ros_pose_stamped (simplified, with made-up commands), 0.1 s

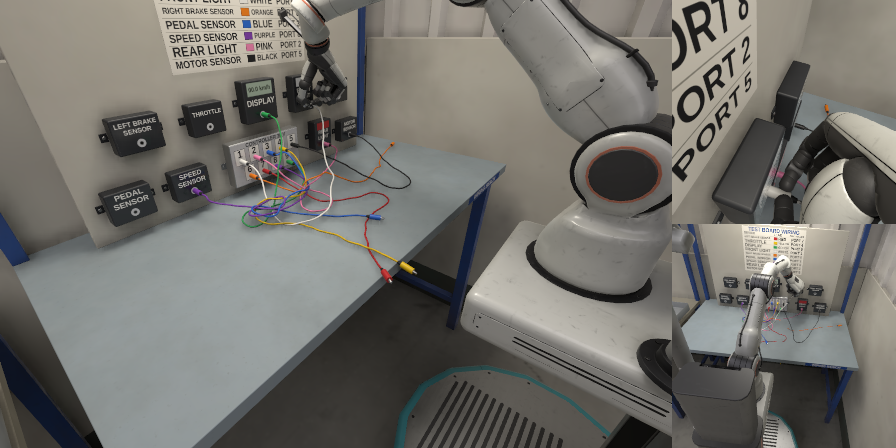R 846 -162 207, 39 19 -90, -2 -98 -22, 0, tips 24 52 154, 26 78 157, 9 64 89, -15 62 79, -31 60 71. Base. Camera 86 584 422, 57 -64 -52, -76 -65 -2
pose: {position: {x: 0.8460, y: -0.1622, z: 0.2075}, orientation: {x: -0.974, y: 0.034, z: -0.199, w: 0.105}}
gripper: {position: 0.0000}
thumb: {thumb_x: 0.0235, thumb_y: 0.0525, thumb_z: 0.1538}
index: {index_x: 0.0260, index_y: 0.0783, index_z: 0.1566}
middle: {middle_x: 0.0094, middle_y: 0.0642, middle_z: 0.0885}
ring: {ring_x: -0.0147, ring_y: 0.0616, ring_z: 0.0787}
little: {little_x: -0.0314, little_y: 0.0599, little_z: 0.0714}
base: {forward: 0.0000, left: 0.0000, turn_left: 0.000}

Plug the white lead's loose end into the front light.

pose: {position: {x: 0.8525, y: -0.1609, z: 0.2089}, orientation: {x: -0.973, y: 0.036, z: -0.200, w: 0.105}}
gripper: {position: 0.0002}
thumb: {thumb_x: 0.0286, thumb_y: 0.0706, thumb_z: 0.1440}
index: {index_x: 0.0300, index_y: 0.0608, index_z: 0.1461}
middle: {middle_x: 0.0093, middle_y: 0.0636, middle_z: 0.0881}
ring: {ring_x: -0.0145, ring_y: 0.0619, ring_z: 0.0784}
little: {little_x: -0.0313, little_y: 0.0599, little_z: 0.0709}
base: {forward: 0.0001, left: 0.0002, turn_left: 0.000}
